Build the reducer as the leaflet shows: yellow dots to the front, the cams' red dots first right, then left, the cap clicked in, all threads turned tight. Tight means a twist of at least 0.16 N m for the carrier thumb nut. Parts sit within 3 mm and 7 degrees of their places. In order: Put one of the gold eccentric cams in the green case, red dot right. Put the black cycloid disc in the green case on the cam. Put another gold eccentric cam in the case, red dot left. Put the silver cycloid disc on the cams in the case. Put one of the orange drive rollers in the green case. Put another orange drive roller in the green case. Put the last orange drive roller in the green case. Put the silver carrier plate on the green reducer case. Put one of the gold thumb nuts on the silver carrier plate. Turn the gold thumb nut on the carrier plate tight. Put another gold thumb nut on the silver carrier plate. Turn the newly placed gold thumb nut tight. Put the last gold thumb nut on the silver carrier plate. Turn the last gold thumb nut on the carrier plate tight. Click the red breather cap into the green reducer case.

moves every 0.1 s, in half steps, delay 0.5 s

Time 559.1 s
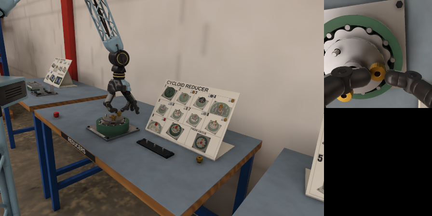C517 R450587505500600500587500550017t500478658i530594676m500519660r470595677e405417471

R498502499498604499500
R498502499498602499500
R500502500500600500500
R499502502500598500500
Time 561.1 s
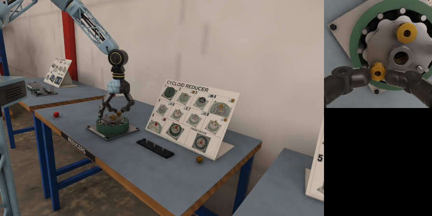C517 R449587504500600500404500473017t500479659i530594676m500519661r470595677e366438505

Rt500499500
R500500500t500498500m500501500
R500498500t500498500m500501500
R502486496500498500500t500495500i500502499m500505500r500502499
R508474493500494500500t500492500i500515492m500508500r500516491
R528468476500478500500i500517491m500507499r500519489
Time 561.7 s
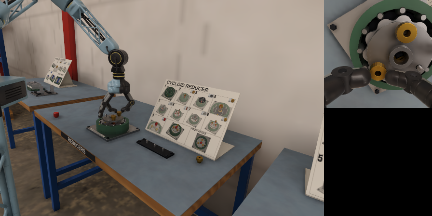C517 R449587505500600500404500473018t500479658i530594676m500520661r470595677e366438505

R550470458500460500500i500517490r500519488e544478475
R573478440500446500500i500515490r500515489
R584482431500436500500i500513490r500512491
R590488424500430500500i500510492r500509493
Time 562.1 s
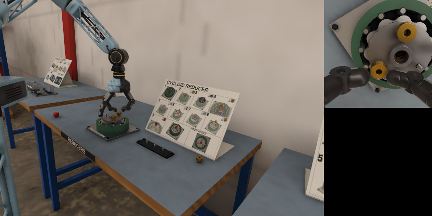C517 R450585504500600500404500472024t500476658i530595676m500523661r470595676e366437505

R592492421500428500500i500506495
R593496424500428500500
R590498424500430500500r500501499
R589502426500432500500
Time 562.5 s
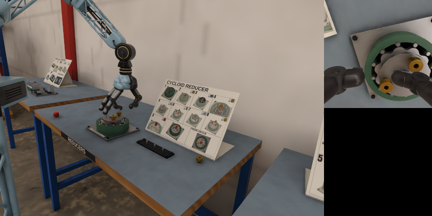C517 R462579495500600500418500443035t500470658i530616664m500528660r470617663e375432499

R589502426500432500500
R590506424501430498500
R591508423501430498500
R591510423500430500500
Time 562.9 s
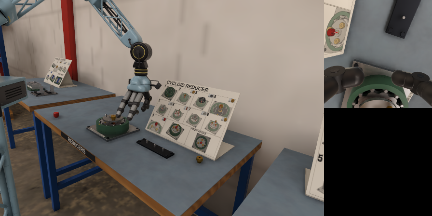C517 R482578478500600500459500409036t500469658i530624657m500528660r470624658e397429489

R593514424500428500500
R593518424501428498500
R592520421503430499500
R590526424503430499500
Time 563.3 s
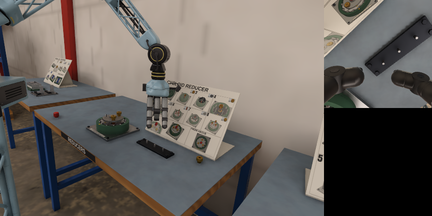C517 R502579462500600500511500401036t500469658i530624657m500528660r470624657e417430476

R589532426501430498500
R579542432501438498500
R567550442501448498500
R547552461501464498500
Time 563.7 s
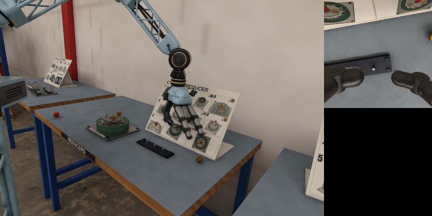C517 R522582446499600499561500421036t500469658i530624657m500528660r470624657e435435461

R525548481501480498500
R507532495
R502514501
hold
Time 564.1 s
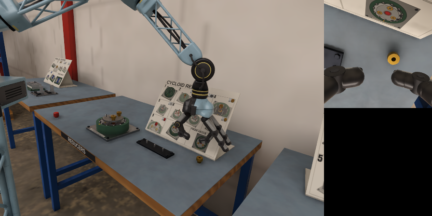C517 R540590431499600500591501459036t500469658i530624657m500528660r470624657e452445445

hold
R497504501
R496522503
R496540504501500498500t500502500m500498500
